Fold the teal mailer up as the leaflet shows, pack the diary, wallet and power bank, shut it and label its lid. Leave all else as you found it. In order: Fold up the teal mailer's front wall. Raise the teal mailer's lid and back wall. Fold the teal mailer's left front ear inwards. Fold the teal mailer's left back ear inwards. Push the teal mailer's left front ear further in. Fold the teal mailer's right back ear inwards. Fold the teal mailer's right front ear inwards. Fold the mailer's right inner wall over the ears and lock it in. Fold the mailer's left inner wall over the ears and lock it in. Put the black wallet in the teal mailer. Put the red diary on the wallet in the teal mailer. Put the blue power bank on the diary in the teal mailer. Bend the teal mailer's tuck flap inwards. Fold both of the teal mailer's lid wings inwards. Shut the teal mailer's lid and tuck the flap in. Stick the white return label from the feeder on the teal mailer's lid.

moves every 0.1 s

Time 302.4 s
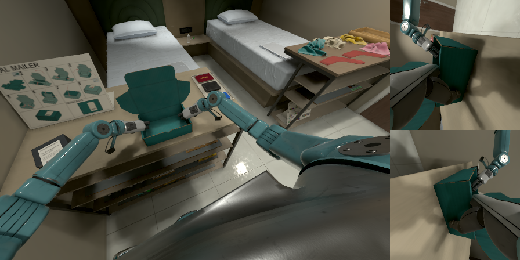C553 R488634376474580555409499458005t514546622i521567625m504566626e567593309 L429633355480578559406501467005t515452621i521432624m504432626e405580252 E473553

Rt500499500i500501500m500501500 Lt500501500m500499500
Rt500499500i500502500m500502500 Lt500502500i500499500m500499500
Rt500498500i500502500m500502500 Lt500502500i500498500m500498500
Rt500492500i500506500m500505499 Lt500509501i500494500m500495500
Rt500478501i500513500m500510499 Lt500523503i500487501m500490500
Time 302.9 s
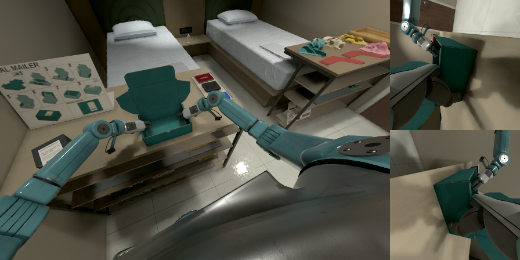C553 R488633376474579555409499459017t514540623i521573625m504571625e567593309 L429633355480578559406501467017t514459622i521426624m504427626e405580252 E473553

Rt501474502i500516501m500514500 Lt500528503i500483501m500486500
Rt501475501i500516500m500515500 Lt500524502i500486501m500488500
Ri500509500m500508500 Lt501515500i500493500m500495499
Ri500503500m500502500 Li500499500m500500499
Ri500498500m500497500 Li500502500m500502500
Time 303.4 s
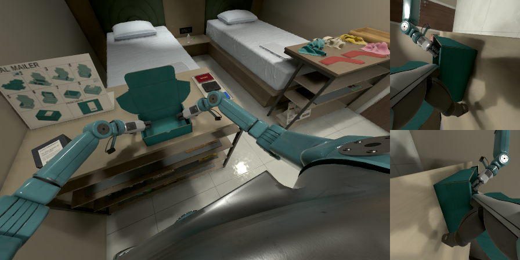C553 R488633376474580555409499459061t515512624i521590625m504586625e567593309 L429633355480578559406501467059t515488624i521411626m504416625e405580252 E473553

Ri500496500 Li500504500
Ri500496500 Li500504500
Ri500496500 Li500504500
Ri500496500 Li500503500
hold
hold
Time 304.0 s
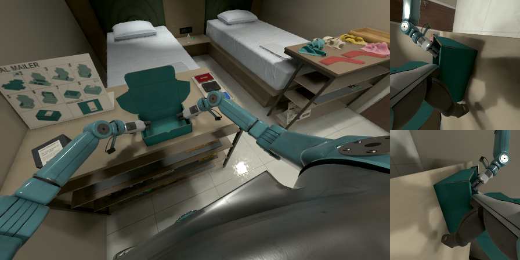C553 R488633376474580555409499459057t515511624i521583625m504584625e567593309 L429633355480578559406501467057t515489624i521417626m504417625e405580252 E473553

R500502500501500500500 L499502501
R499502500502500501500 L499503501500499501500
R498502499 L501502501
R498500498 L502499500
R498494496 L503494499
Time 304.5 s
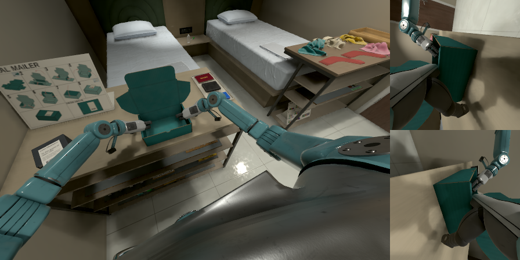C553 R487633376474579556409499459057t515511624i521583625m504584625e567593308 L429633355479578558406500466056t515489624i521417626m504417625e405580252 E473553

R499488495 L503487498
R501481494 L503480496
R502477494 L503477495
R502475494 L504476495
R502475494 L503476495
